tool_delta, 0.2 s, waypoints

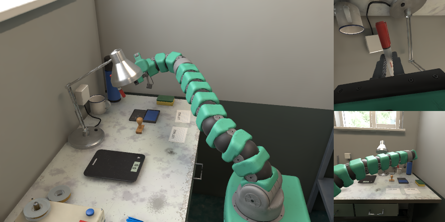R -239 635 1318, -88 39 -29, 31 -2 -95, 16. Camera 840, 0 51 86, 100 0 0

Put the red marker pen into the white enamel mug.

R493474516510494503484
